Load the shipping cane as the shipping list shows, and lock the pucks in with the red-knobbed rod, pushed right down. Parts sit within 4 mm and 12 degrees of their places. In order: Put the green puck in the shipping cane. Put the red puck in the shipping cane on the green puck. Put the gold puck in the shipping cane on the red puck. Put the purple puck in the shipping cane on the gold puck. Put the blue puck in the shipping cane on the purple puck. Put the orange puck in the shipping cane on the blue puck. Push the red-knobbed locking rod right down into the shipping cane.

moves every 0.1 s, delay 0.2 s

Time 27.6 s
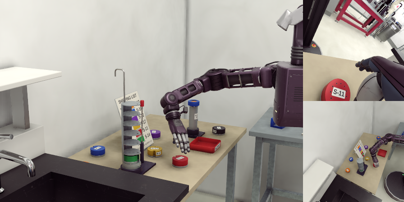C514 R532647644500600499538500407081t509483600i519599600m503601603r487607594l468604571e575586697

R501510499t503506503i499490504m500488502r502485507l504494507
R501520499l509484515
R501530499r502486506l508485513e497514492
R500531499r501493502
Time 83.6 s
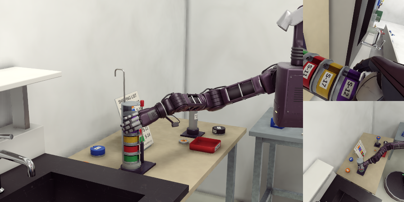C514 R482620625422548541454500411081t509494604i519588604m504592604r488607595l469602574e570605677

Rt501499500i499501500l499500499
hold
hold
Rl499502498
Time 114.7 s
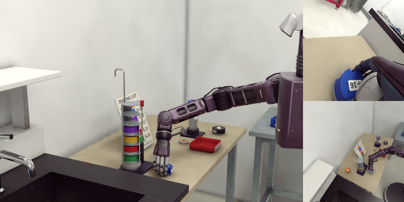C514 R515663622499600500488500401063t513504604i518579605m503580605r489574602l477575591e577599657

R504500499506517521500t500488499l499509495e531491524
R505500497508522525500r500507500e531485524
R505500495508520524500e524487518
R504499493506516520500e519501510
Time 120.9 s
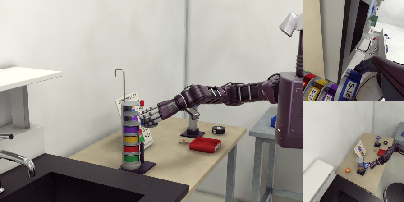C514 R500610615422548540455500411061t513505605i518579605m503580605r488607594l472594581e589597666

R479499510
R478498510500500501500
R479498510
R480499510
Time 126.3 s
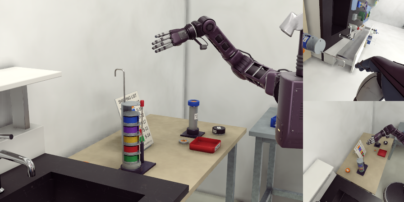C514 R511545652420546539456500410081t511483600i519596601m503601603r488607594l468603572e600568674

B525464513
B530456516
B534450518
R499501500 B537447519
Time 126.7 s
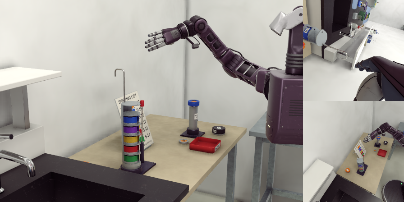C514 R502545662419546537458500409081t511482600i519596601m503601603r488607594l468604572e592568684

B540444520
B540443521
B540443521
B538445520
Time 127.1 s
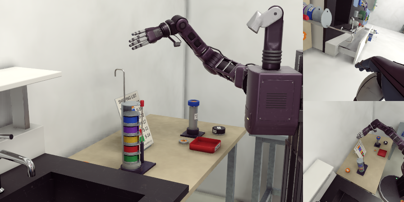C514 R484546679417546532463499407081t511482600i519597601m503601603r488607594l468604571e573568705

B535449518
B531455516
B527462514
B521470511
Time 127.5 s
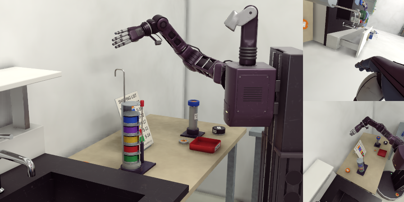C514 R467546693416546528468499405081t511483600i519597601m503601603r488607594l468604571e552568725

B515479508
B508488504
hold
hold
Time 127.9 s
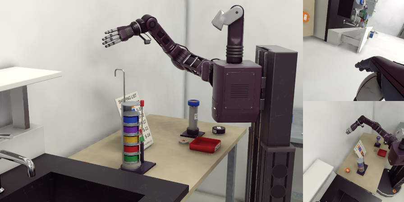C514 R454546701415547525471499404081t511483600i519597601m503601603r488607594l468604571e539568736

Rl500500499
hold
hold
hold
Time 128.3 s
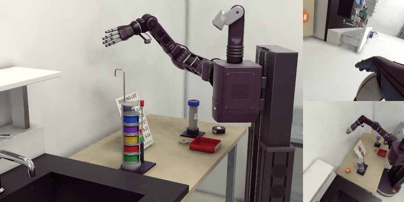C514 R455545701415546525471500404081t511483600i519597601m503601603r488607594l468604571e538568737

Rl499502497
hold
hold
hold
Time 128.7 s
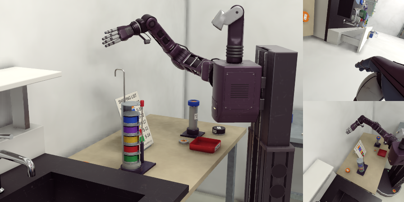C514 R455546702415546525471499404081t511483600i519597601m503601603r488607594l468603572e538568737

R498508492499502497500
R496519483498504494500
R492533472497506490500
R489543464496507487500
R487550459494509485500
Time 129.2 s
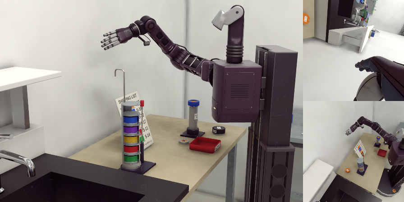C514 R454550698418551527468499405081t511483600i519597601m503601603r488607594l468604572e537568737

R486553457494509485500
R486554457493510485500
R486554456492510485500
R487553457492510485500e475508478
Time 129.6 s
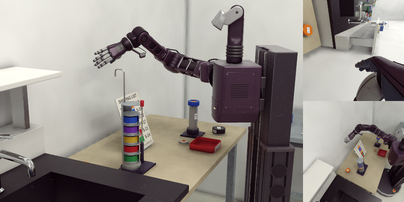C514 R449567686431565531459499409081t511483600i519597601m503601603r488607594l468604571e528572732

R487554457491509485500e475507475
R487554458491509485500e476512473
R487554458490510486500e476520470
R486554458490510486500e477523467
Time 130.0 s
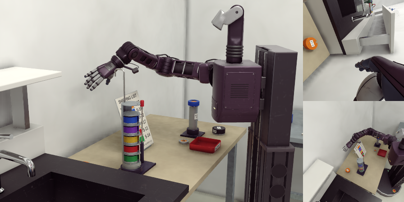C514 R444591668452582530446500416081t511483600i519597601m503601603r488607594l468604571e518576723

R486554458490510487500e480523467
R487554458489509487500
R487554458489509488500
R487553459488510488500
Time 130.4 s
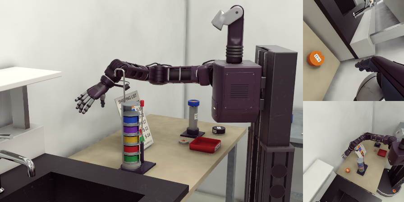C514 R439612652472593524435500424081t511483600i519597601m503601603r488607594l468604571e509583710

R487554459488510489500
R487552461488510490500l500500499
R488548464488509491500
R491539471490507493500
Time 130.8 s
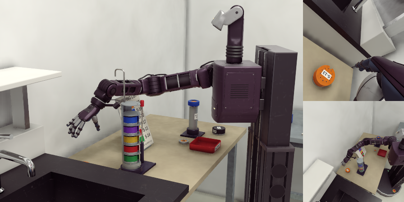C514 R434633636490599512426501433081t511483600i519597601m503601603r488607594l468604571e503593695

R494527479493505495500
R497514489l499502497
hold
R500500499
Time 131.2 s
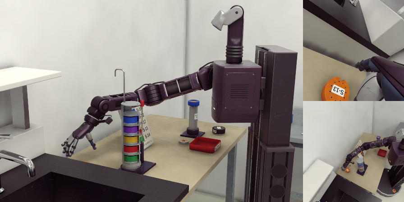C514 R431647626500600501421501439081t511483600i519597601m503601603r488607594l468603572e502601682

hold
hold
R501509499t502507503i499492503m500489502r502485507l508486513
R501519499l508487513
R501529500r501486506
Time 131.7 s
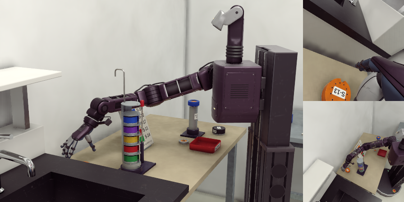C514 R431648625500600500420500440081t511483600i519597601m503601603r488607594l468604572e502601680

R500530499l503494504
R501528499r500497501
R501523499
R501513500
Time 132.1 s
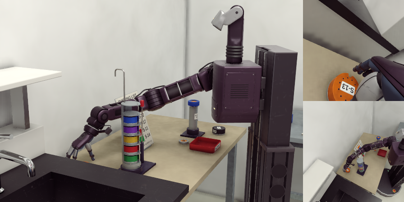C514 R431657626500600500420500439081t512489603i518586605m503590605r489591602l476589585e503605678

R501505500
hold
hold
hold
hold
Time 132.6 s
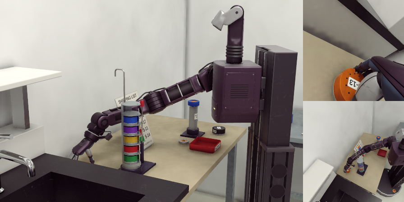C514 R431663626500600500420500439081t513490603i518586605m503590605r489590602l477587586e504608675

R501499498
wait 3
Rt500509501i500496500m500493500r500493500l500495503
Rt500516501i500490500m500487500r500487500l500490505
Rt500515501m500487500r500488500l500490505
Rt500510500m500488500r500488500l500491503
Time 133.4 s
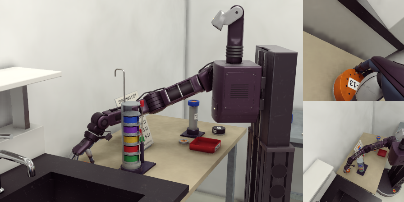C514 R431663625500600500420500440081t513491604i518585606m503589605r489589602l477586587e504608675

Rt500501500i500498499m500499500r500496500l500497501
Rt500507500i500502500m500498500r500498500
Rt500515500i500498501m500496500
Rt500520499i500496501m500494500
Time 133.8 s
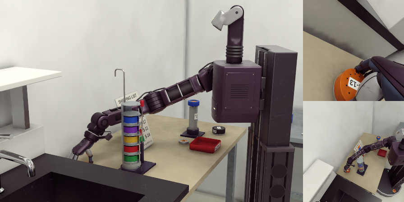C514 R431663625500600500420500439062t513503604i518575605m503578605r489574602l477574592e504608675

R501497500t500518499
R501487500t499517498i500495500m501489499r500496500l500499500
R501474499m501488499
R501456499
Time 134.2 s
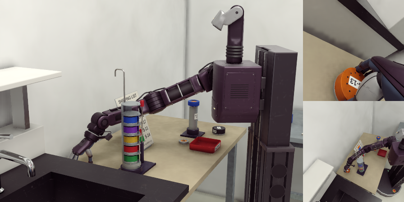C514 R431663625500600500420500439058t514507605i518574606m503581605r489576602l477576591e504608675

R502443500r501496500
R503433500
R504430500
R504429500
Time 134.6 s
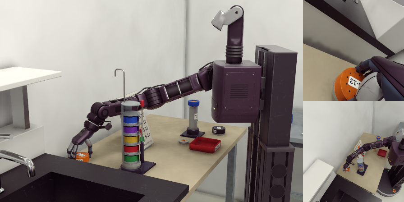C514 R431649625500600500420500440057t513507605i518573606m504580605r489574602l477575591e503603680

R503429500e492463505
R503429500e493460503
R504428500e493452502
R504428500
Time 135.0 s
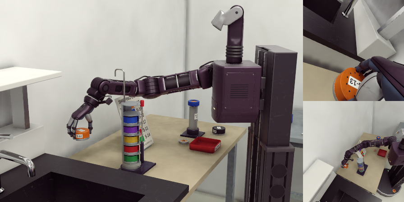C514 R432623626500600500420500440057t513506605i518573606m504580605r489574602l477575591e500591683

R504428500
R504428499e505431499
R504429499e509425496
R503428503e513428491
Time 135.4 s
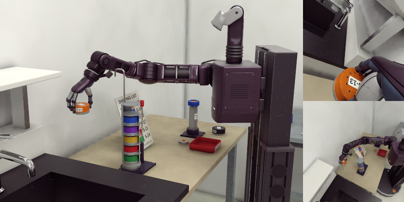C514 R433596626500600500420500440057t513506605i518573606m504580605r489574602l477575591e498574683

R505429501t498517499e513446480
R508429502e517447479
R515433502e520452482
R527441507e525454502
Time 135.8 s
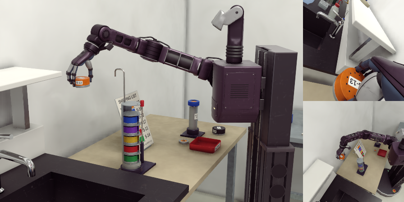C514 R434570627500600500420500440057t513506605i518573606m504580605r489574602l477575591e501549680

R537455510e527461519
R537473512e524472530
R530488509e518484527
R517497504
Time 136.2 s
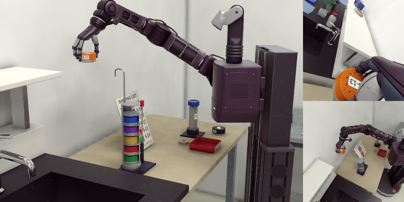C514 R442548629499600500420500440057t513506605i518573606m504580605r489574602l477575591e510531679

R508500500
hold
hold
hold
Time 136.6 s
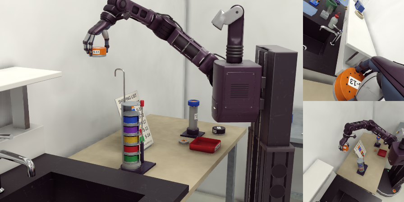C514 R450545632500600500420500440057t513506605i518573606m504580605r489574602l477575591e515527686

B499502499
B494509497
B488518494
B481528491
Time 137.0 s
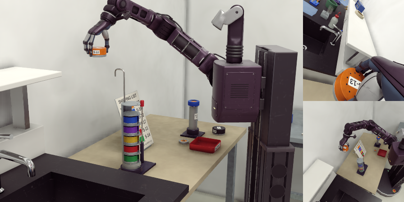C514 R450545632500600500420500440057t513506605i518573606m504580605r489574602l477575591e515527686

B476537488
B470545484
B467551482
B464555481
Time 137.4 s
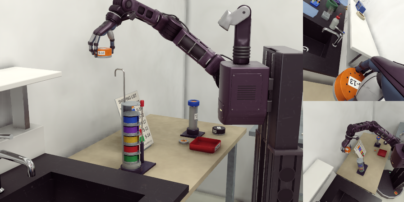C514 R457545625500600500419500441057t513506605i518573606m504580605r489574602l477575591e523527678

R500499500 B462558480
B462558480
B462559480
B465555481
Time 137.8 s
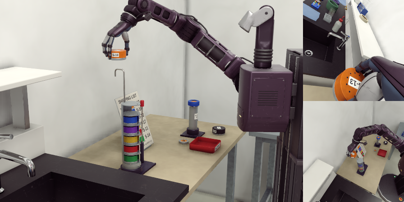C514 R472545610500600500416500446057t513506605i518573606m504580605r489574602l477575591e541527660

B467552482
B471545485
B475537488
B480529490
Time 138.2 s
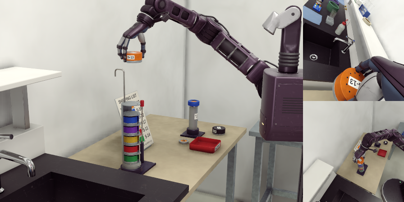C514 R487545594500600500413500451057t513506605i518573606m504580605r489574602l477575591e558527640

B487519493
B493510496
hold
R499500502499500500500
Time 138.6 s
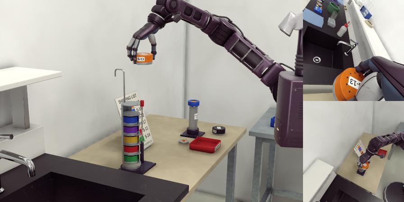C514 R495545585500600501412500453057t513506605i518573606m504580605r489574602l477575591e567527628

hold
hold
hold
R505509495500497500500
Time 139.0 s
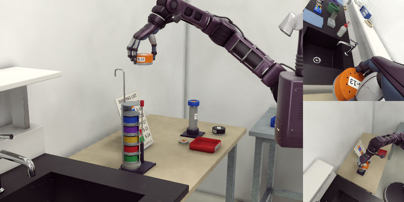C514 R495545585500600500411500454057t513506605i518573606m504580605r489574602l477575591e568527628

R509523494500494500500
R514541492500489500500
R518553490500486500500e502520529
R521561488500484500500
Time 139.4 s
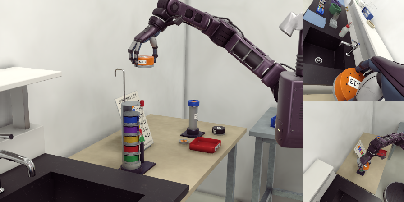C514 R496547584500600500412500452057t513506605i518573606m504580605r489574602l477575591e568529630

R523565487500482500500
R525565491500480500500
R526563499500477500500e500536526
R527554517500471500500e506539531
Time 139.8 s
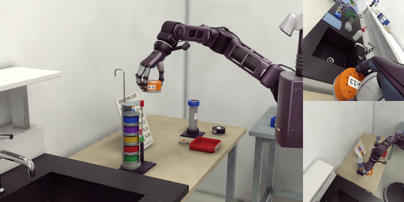C514 R502568580500600500423500437057t513506605i518573606m504580605r489574602l477575591e568538641

R528544534500466500500e513541535
R525533550500463500500e518541535
R521529556500463500500e516537527
R513537549500467500500e510533517
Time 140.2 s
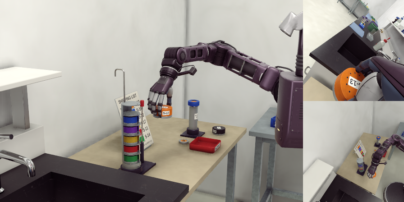C514 R513592585499600500452500412057t513506605i518573606m504580605r489574602l477575591e570552652

R506550536500471500500
R500563520500477499500
R496567510501481499500
R495569504501484500500t500517498m499489500r501496500e485533487
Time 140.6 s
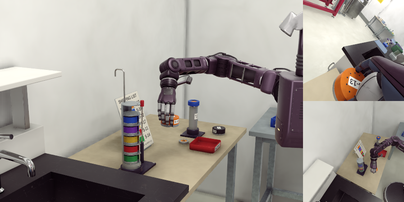C514 R518604602499600499490499401057t513506605i518573606m504580605r489574602l477575591e574566660

R495569502501485501500e485533484
R495566502500487501500e486533482
R495562501500488501500e486533479
R496555501500490501500e487530479
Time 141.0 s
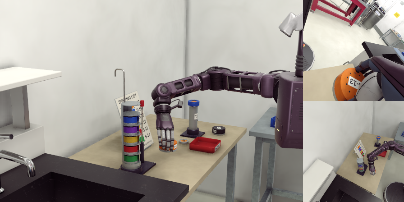C514 R517634606500600499517499401057t513506605i518573606m503580605r489574602l477575591e569579656

R497546500501492501500
R499535500501495500500
R500526500501497500500
R500515499
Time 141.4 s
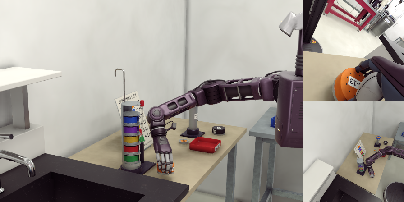C514 R515656607500600499531499405057t513506605i518573606m503580605r489574602l477575591e564591648

hold
hold
R501499499t498517498
hold
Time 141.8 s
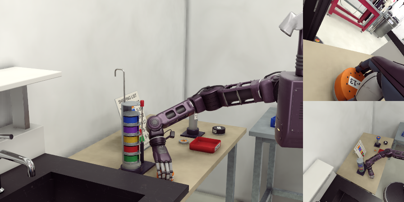C514 R514663607500600499533499406057t513506605i518573606m503580605r489574602l477575591e563595644

R501499500500500501500t499509500i500499500m500494500r501498500
R501499500500501501500t501500500i500501500m500499500r500499500
R501499499499502502500t500498500i500502500m500502500r500502500l501500500
Rt500496500i500505500m500504500r500505500l500504499
